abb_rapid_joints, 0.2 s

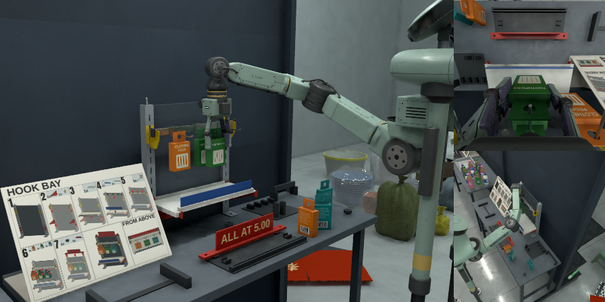R joints 9 114 -85 68 -69 103 63, 745 277 313, 0 0 -100, 1 100 0, 65. Torso joints 619. Base. Camera -335 1269 575, 71 -68 -19, -69 -72 0
MoveAbsJ [8.9,114.2,-85.0,67.6,-68.8,103.2,62.7], vmax, fine, tool0;
g_MoveTo 64.8;
Set_torso [618.5];
Set_base [0.0,0.0,0.0];

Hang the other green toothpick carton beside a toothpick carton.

MoveAbsJ [7.3,113.6,-86.2,63.8,-70.1,103.2,60.1], vmax, fine, tool0;
g_MoveTo 60.9;
